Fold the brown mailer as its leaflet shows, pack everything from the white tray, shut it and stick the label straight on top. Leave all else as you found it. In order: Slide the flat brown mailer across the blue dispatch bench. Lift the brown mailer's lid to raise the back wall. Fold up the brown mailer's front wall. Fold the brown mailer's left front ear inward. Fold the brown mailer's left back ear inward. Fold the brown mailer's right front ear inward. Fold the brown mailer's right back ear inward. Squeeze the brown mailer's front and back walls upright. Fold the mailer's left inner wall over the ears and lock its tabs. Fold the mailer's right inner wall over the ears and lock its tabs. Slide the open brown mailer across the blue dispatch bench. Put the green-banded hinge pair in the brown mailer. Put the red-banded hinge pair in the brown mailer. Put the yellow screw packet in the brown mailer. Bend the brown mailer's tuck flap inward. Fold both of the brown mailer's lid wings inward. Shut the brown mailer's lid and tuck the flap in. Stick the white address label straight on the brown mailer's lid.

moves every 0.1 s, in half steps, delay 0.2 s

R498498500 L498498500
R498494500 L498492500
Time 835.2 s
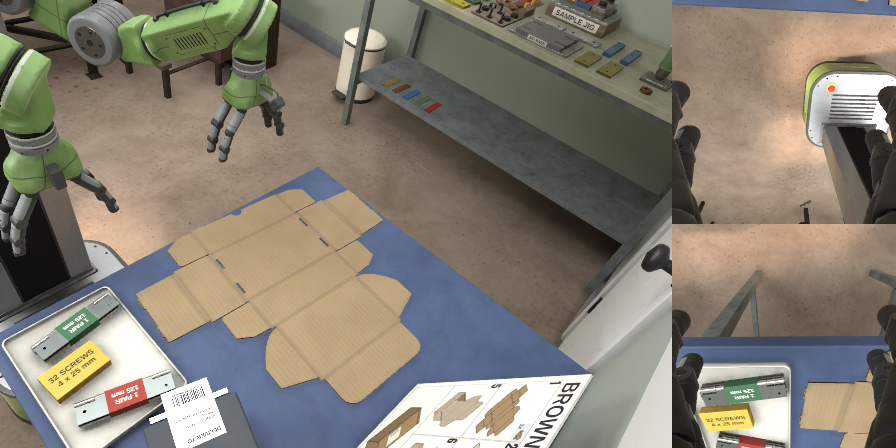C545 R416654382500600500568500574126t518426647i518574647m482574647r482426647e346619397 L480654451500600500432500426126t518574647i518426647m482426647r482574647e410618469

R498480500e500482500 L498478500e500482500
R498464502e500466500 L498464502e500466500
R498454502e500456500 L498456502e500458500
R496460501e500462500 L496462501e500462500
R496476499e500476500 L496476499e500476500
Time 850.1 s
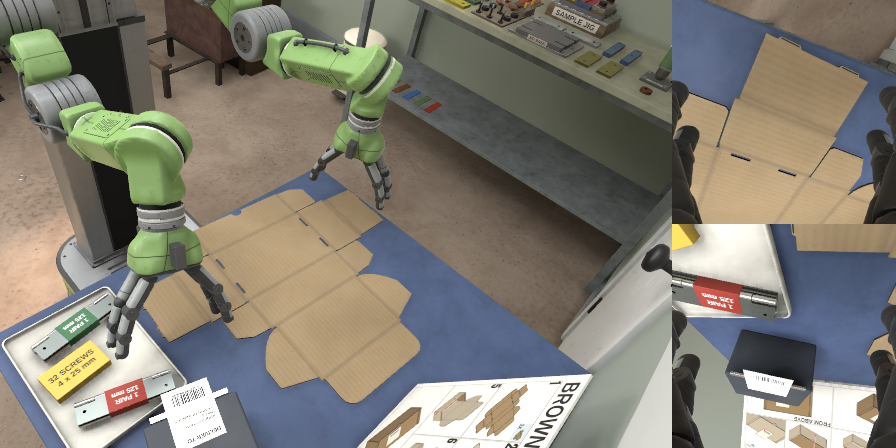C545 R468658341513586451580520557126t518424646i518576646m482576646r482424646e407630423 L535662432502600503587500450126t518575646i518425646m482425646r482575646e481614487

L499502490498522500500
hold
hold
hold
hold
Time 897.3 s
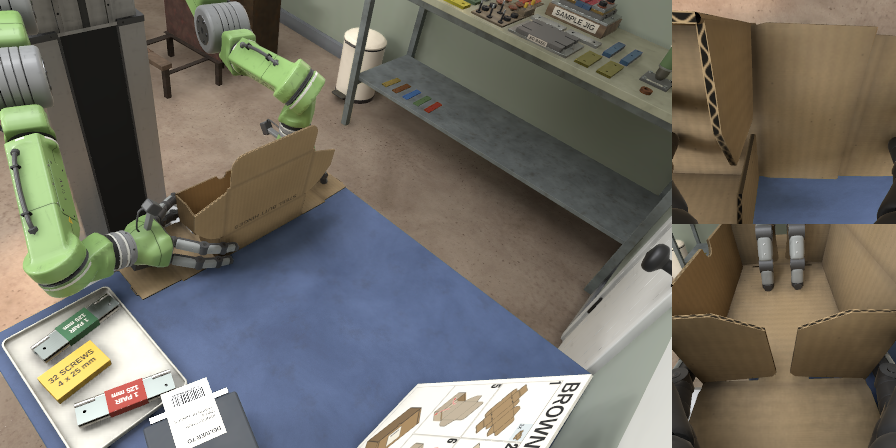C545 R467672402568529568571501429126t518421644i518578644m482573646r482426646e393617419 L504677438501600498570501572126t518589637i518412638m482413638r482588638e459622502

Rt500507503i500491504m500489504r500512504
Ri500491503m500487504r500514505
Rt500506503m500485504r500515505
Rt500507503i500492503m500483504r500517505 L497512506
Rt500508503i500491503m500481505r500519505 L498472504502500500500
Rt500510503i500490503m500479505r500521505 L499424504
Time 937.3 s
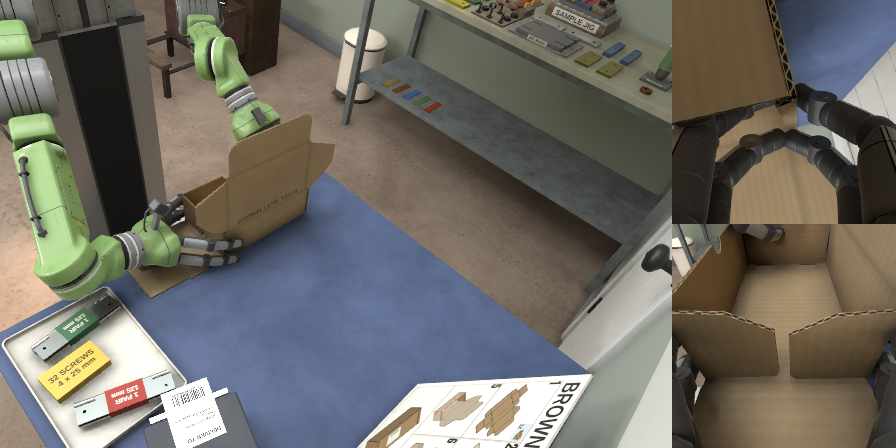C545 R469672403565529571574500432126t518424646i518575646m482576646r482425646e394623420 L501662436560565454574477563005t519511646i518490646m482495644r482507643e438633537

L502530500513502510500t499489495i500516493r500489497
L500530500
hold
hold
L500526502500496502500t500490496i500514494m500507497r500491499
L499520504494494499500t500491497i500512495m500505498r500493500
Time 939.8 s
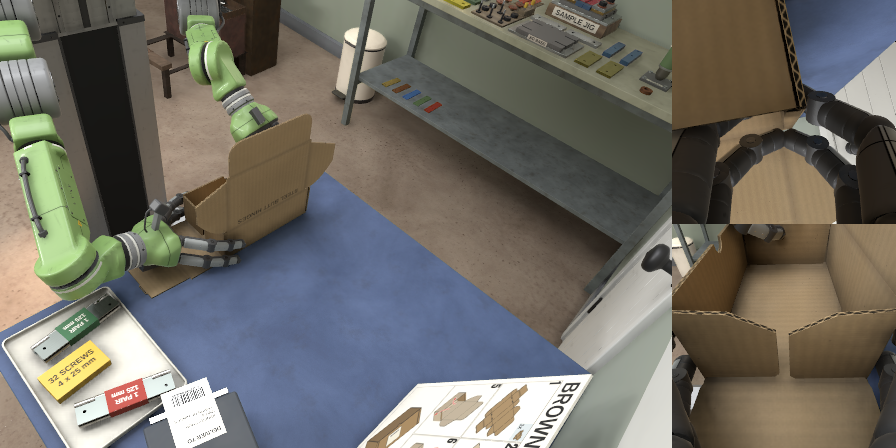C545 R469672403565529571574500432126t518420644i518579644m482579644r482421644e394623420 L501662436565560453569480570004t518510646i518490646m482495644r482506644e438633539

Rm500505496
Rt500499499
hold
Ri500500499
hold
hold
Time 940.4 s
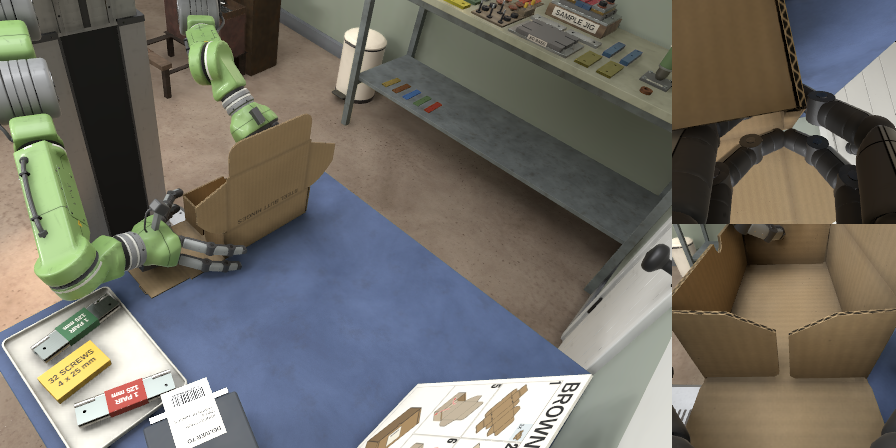C545 R469672403565529570574500432126t518408635i518591635m482592635r482408635e394623420 L501662436565560453569480570004t518510646i518490646m482495644r482506644e438633539

Lt500489495i500516493m500511495r500489495
Lt500496498i500506498m500504498r500496498
Lt500501500i500499500m500499500r500501500
Lt500501500i500499500m500499500r500501500
Lt500501500i500498500m500499500r500502500
Lt500502500i500498500m500498500r500502500
Lt500505499i500494499m500493500r500506500
Lt500511500i500487500m500486501r500513501
Lt500515500i500484501m500481502r500518502
Li500487501m500484502r500516502
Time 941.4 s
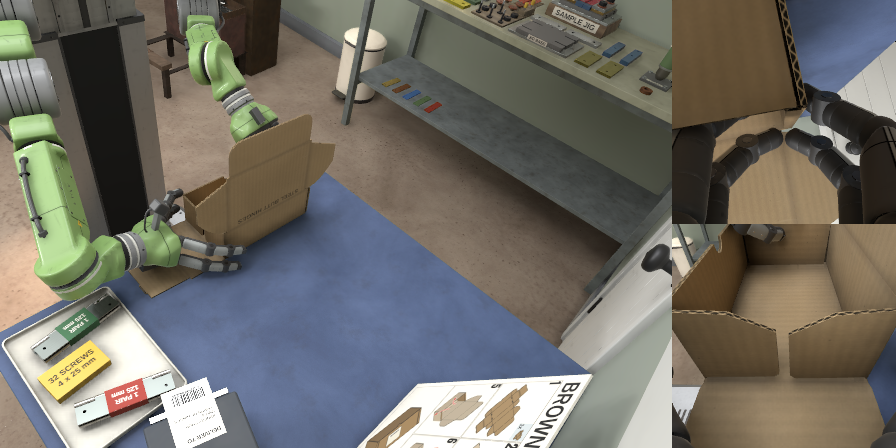C545 R469672403565529570574500432126t518408635i518591635m482592635r482408635e394623420 L501662436565560453569480570013t518515646i518486646m482491644r482510645e438633539

Lr500510501
Lm500495500
hold
hold
L500498502501498504500
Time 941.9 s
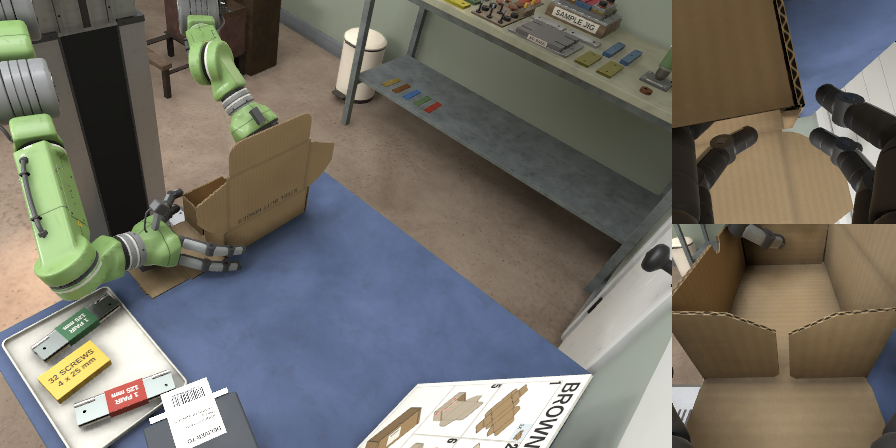C545 R469672403565529570574500432126t518408635i518591635m482592635r482408635e394623420 L501662436565560453569480570044t518530646i518470647m482471646r482529647e438633539

L502490502513496524500
L502478502524494547500
L502470502533496559500e537466398
R496498498 L500470500537504559500
R482494484e495502491 L500472498540522549500
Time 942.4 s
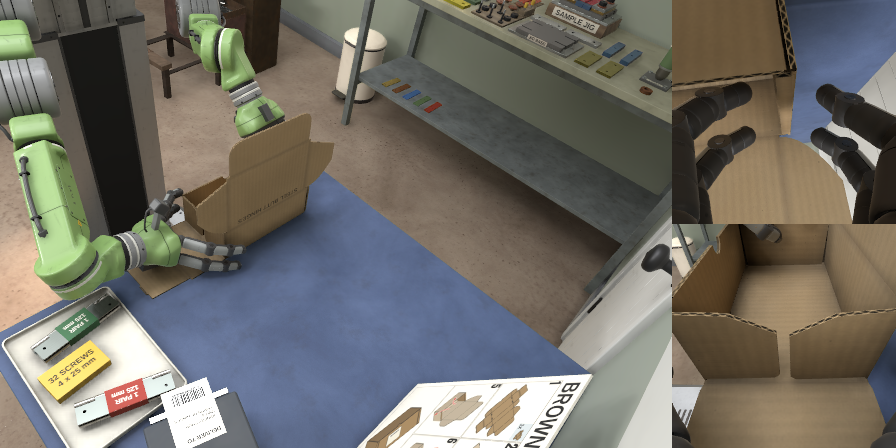C545 R469672403565529570574500432126t518408635i518591635m482592635r482408635e394623420 L501660437551577463570487570044t518530646i518470647m482470646r482530647e440631532

R466488467498500504500t500504503i500498502m500498501r500502501e487504488 L498474498539540539500e535464444
R453480454484502514500t500510507i500492506m500492505r500508505 L497478496533554526500
R448478451466500528500t500513509i500489509m500487509r500513509 L495484493528562516500
R453480454449492536500t500512508i500489508 L495486491521568507500
R461482459437480536500t500510505i500488507m500489507r500511507 L493490493518570502500
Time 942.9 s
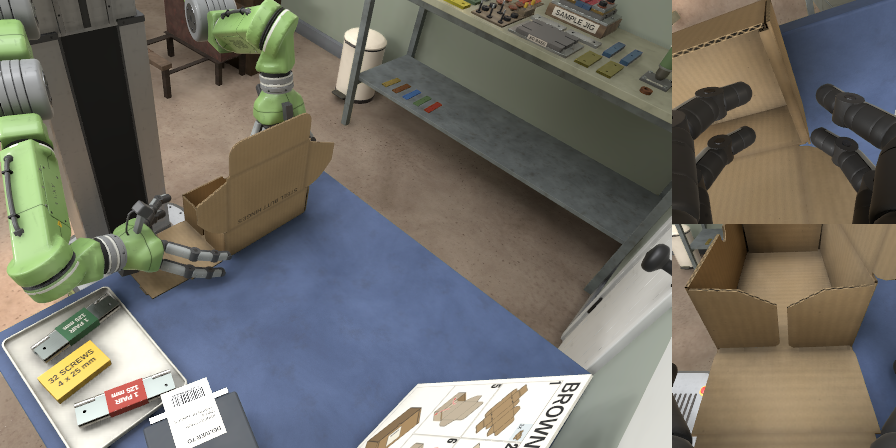C545 R462670395563538567573500432126t518414640i518587638m482588638r482412638e391622419 L500655436514598483590494543044t518530646i518470647m482470646r482530647e452621511

R465478455432464524500t500509502i500485504m500488504r500512504 L493492491516570502500
R464474451436448512500t500507501i500486502m500488503r500512503 L491494489514570502500t500503500i500498500m500497500r500503500
R462472447441438505500i500490500m500490501r500510501 L490496487512568502500t500504500i500496500m500496500r500505500
R460474449441434503500t500502500i500490500m500489500r500511500 L486498482512568502500i500497500r500504500
R460472451443432501500t500503500i500488500m500488500r500512500 L481500477512570502500t500502500
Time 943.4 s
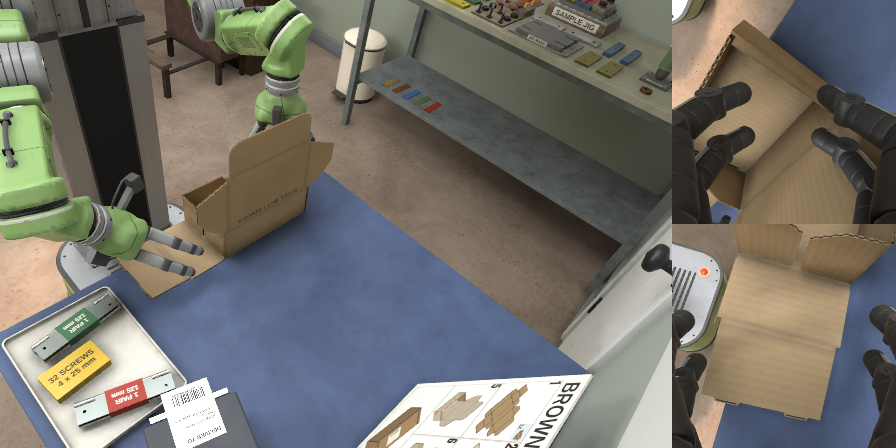C545 R451666383536580547590485459120t518430646i518566647m482569647r482431647e392616421 L497653434504600492598494482046t518531647i518469647m482469646r482531647e457616502

R460472453443432501500t500507500i500487500m500488500r500512500e503496510 L477508473510566503500e508486467
R463476461445432503500t500511500i500489500m500488500r500512500e497502520 L481526477507552505500
R465480471445434505500t500511500i500495500m500495500r500505500e494522533 L486550482503534504500e504506484
R471488488447434507500t500509500i500497500m500495500r500505500 L495584491502516502500
R478490501446432511500t500509500 L501600496
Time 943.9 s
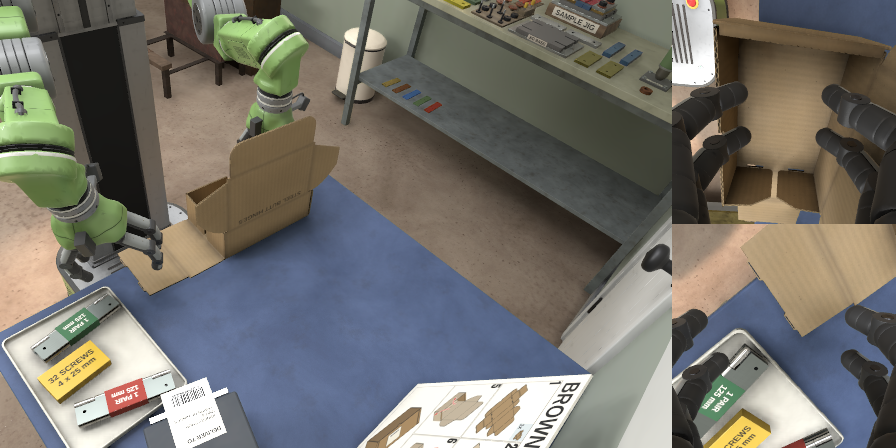C545 R441660369515597517595481525093t518441647i518550646m482551647r482449647e393615423 L493656428499600500575501434051t518534646i518467647m482467646r482534647e459613494

R480500516448432515500t500501500i500493500m500493500r500507500 L502582502
R483502524450432516500t500511500i500477498m500477498r500523498 L499546504
R484504530449432518500t500502500i500501500m500501500r500499500 L499524504i500498500
R485506536449432520500t500502500 L498520504
R485508538449432520500 L498516504i500498500
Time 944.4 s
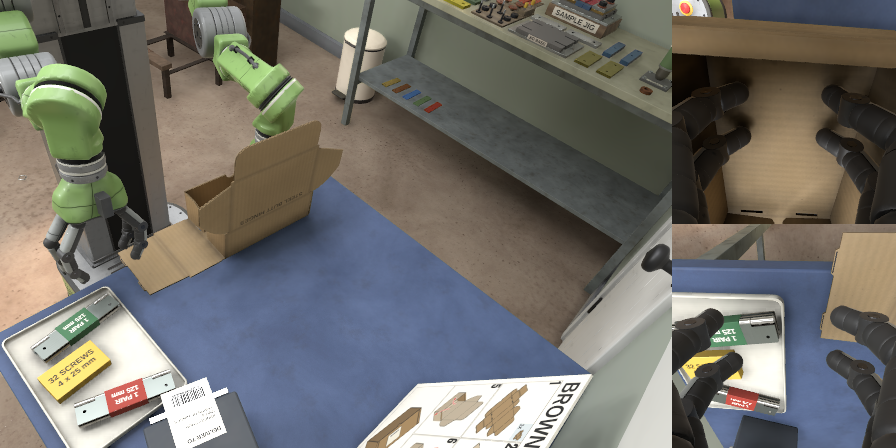C545 R435659370506597477563514576067t518453647i518536646m482537646r482463646e388630437 L493674426499600501572502430050t518534646i518467647m482467646r482534646e459621494

R487510539449432520500
R487512539449432520500 Lt500501500i500498500r500502501
R487512539449434520500 Le498524504
R487514537451436518500
R488520531456442516500 Lr500503501
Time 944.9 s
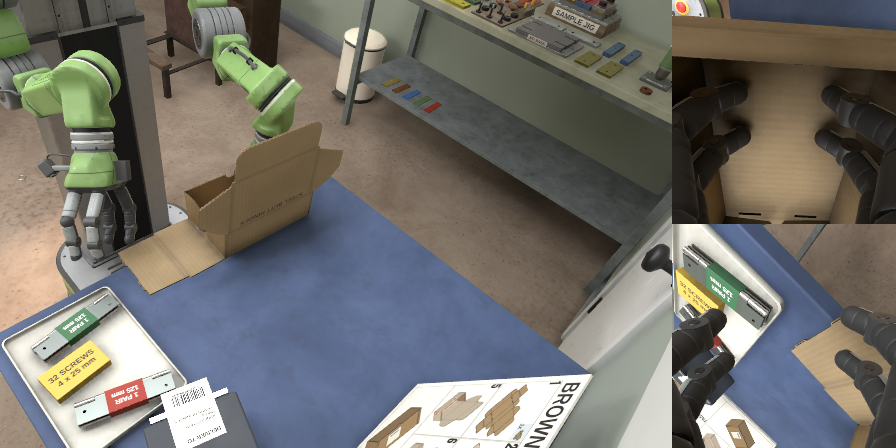C545 R432662379515580442507557582079t518452647i518548646m482548647r482452647e371643458 L493674426499600500572501431051t518533646i518466646m482466646r482533646e459621494

R493540519468460512500 Lm500499501
R499556510481478506500 Lr500503502
R502544502 Lt500502501i500497501r500504502
R502520502
R502502500
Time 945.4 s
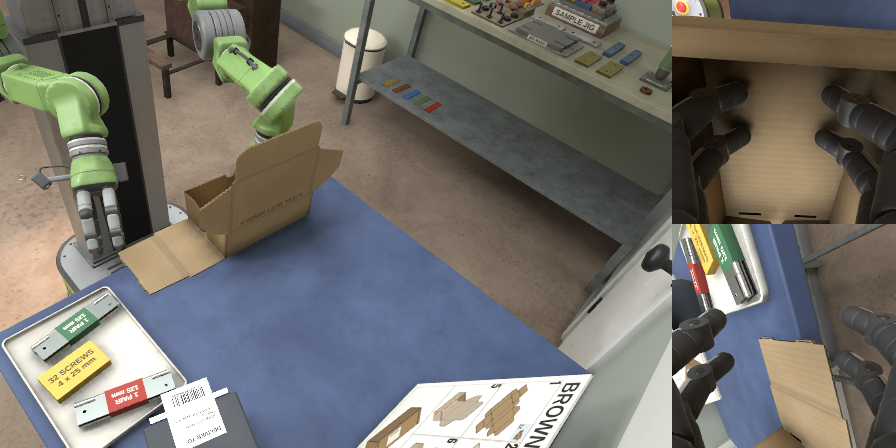C545 R430670384531564430473577559080t518452647i518548646m482548647r482452647e351642473 L493674426499600500572501431051t518534646i518466646m482466646r482533646e459622494

hold
Li500497500r500505501
Lt500502500
Lm500498500
R500498498 Lr500506502
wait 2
Lm500498501r500507502
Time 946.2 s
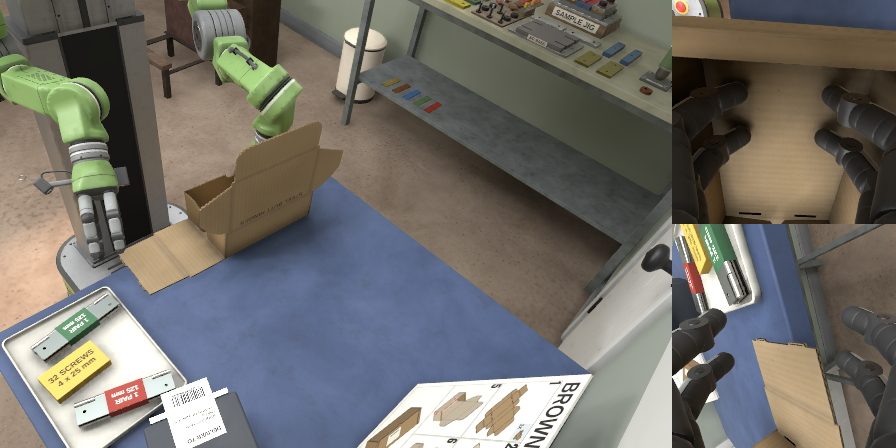C545 R430671384531564430474577559080t518452647i518548646m482548647r482452647e350642474 L493674426499600500572500431051t518534647i518466646m482466646r482533646e459622494

L497516506502500500500i500496501
R513500494500502500500
R535502476500508500500 Lr500508502
R542492471500508500500t500499500i500501500
R525472481502506498500 Lt500500499
R506458497504502497500m500501500r500499500 Lt500499499
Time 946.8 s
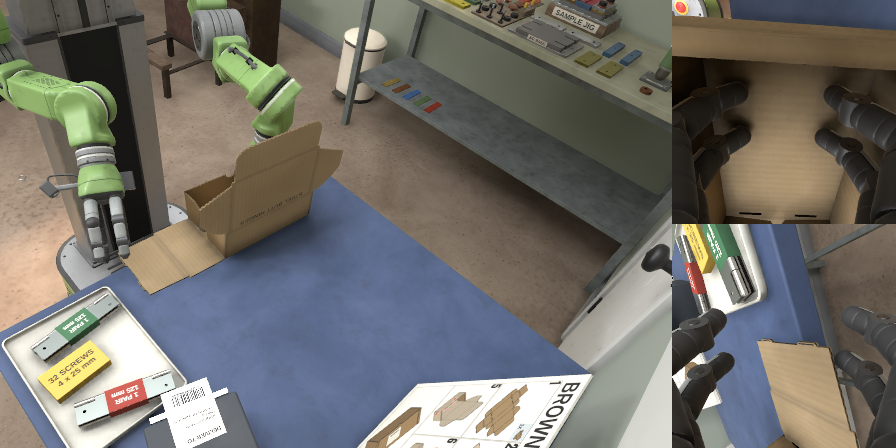C545 R434671381529564429476577559080t518452647i518548646m482548647r482452647e353643471 L493674426500600500572500431053t518535647i518467647m482466647r482533646e459622494

R502454502504500497500t500499500i500501500 Lr500509501
R506450503504500497500t500499500i500502500m500501500r500498500 Li500495500m500497500
R509442505507500495500t500499500
R515436506515506490500t500495500i500505500m500505500r500495500 Lt500501501r500509502
R521438507531512482500t500489500i500510500m500510500r500490500
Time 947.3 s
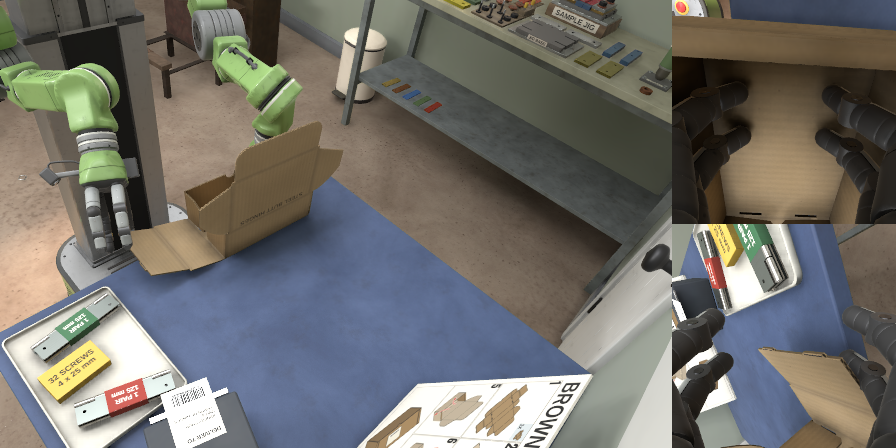C545 R437661380530566431479575562083t518451647i518549646m482551646r482451647e359644467 L493674426499600500572501431051t518534646i518467647m482466647r482533646e459622494

R528444506543518479500t500496500i500504500m500504501r500495500 Lr500510502
R531456508549522480500t500494500i500507500m500506501r500493500 Li500495500
R535470513548526484500t500498500i500502500m500500501r500498500
R534486518548530488500t500492500i500508500m500505500r500493500 Lr500511502
R531502524549534494500t500497500i500503500m500501500r500497500 Li500495500m500498501
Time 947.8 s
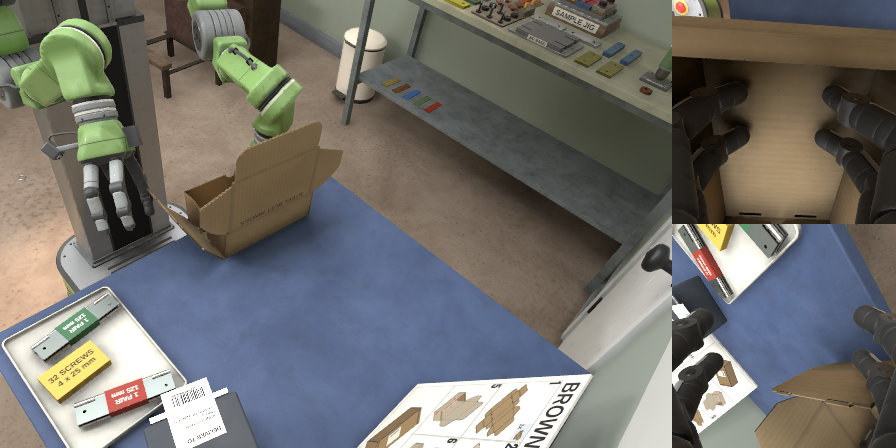C545 R443648383533579449499555584100t518442647i518558647m482563647r482442647e372641457 L493674426500600500572500430052t518534647i518466646m482465646r482533646e459622494

R529510528546536500500t500493500i500507500m500506500r500492500
R521514527544538506500t500490500i500511500m500512499r500489500 Lr500512502
R510514519541540511500t500490500i500511500m500514499r500489500
R498514512539542513500m500511498 Lm500499501
R491514507538542515500
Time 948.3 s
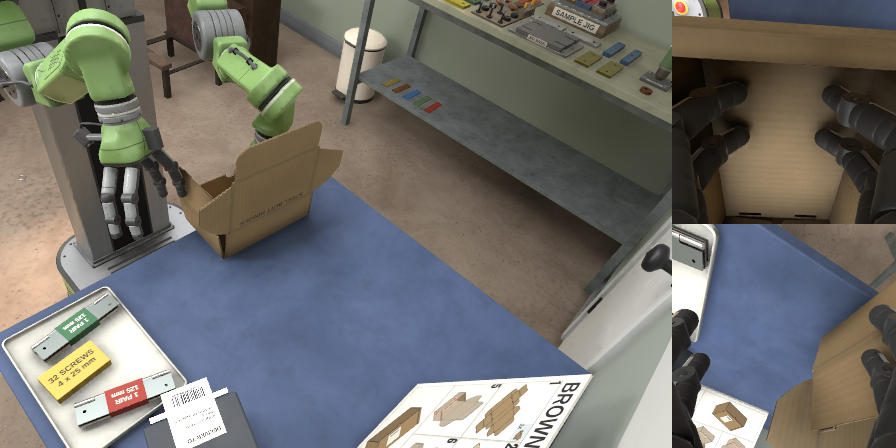C545 R449649389522594475528519594125t518429647i518571647m482572647r482429647e384632447 L493674426500600500572500430052t519534647i518466646m482465646r482533646e459622494

R496512499532540514500 Li500494501r500513502
R510510487525536509500m500502498
R521506478513536506500m500503497 Lt499500500
R525500481503542506500m500504496 Lr500513502
R520496488497536506500m500504494
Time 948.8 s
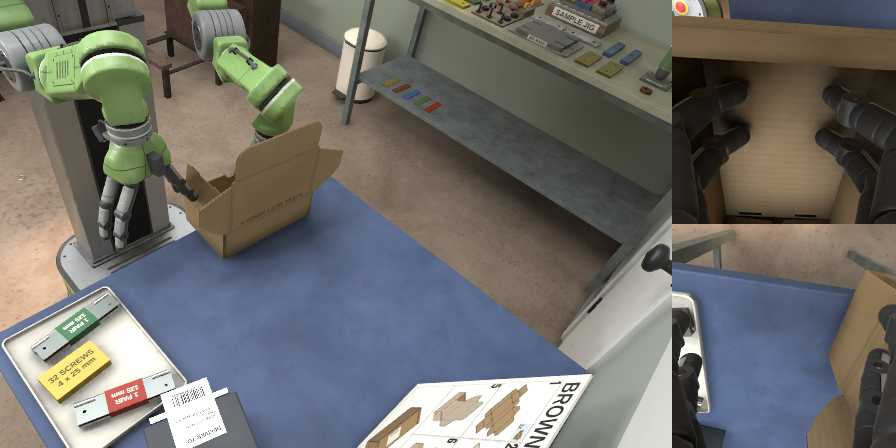C545 R449653389507600497558498582126t518426647i518574647m482574648r482425647e391619440 L493674426499600500572500430052t519534647i518466647m482466647r482533646e459622494

Rm500503494 Lt500500499i500495500
Rm500504494
hold
Rm500503498 Lt501501500r500512502
R502498500m500503500 Lm500499500
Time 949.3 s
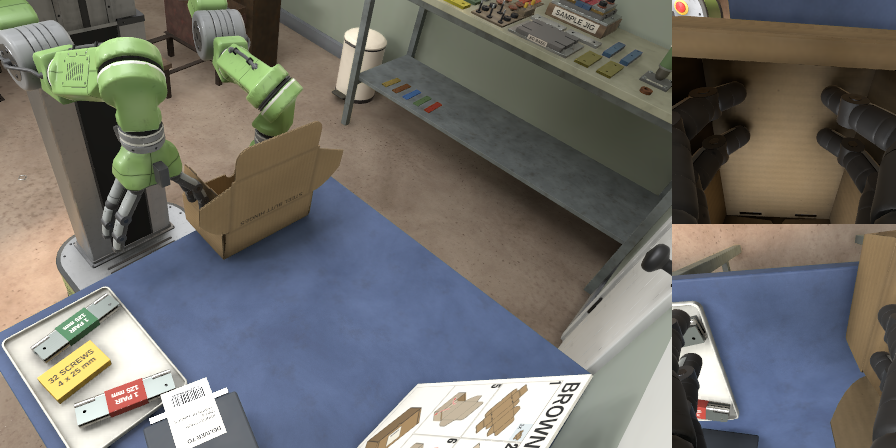C545 R452652387503600496573500569126t518426647i518574647m482575643r482425647e395615437 L493674426499600500572500430051t518533646i518466647m482466647r482534647e459622494

Rm500502502
R510498503500500498500m500501502 Lt500502500
R518500504498500498500m500499502
R524502505496500498500
R522504505496500498500m500500501 Lt500502501
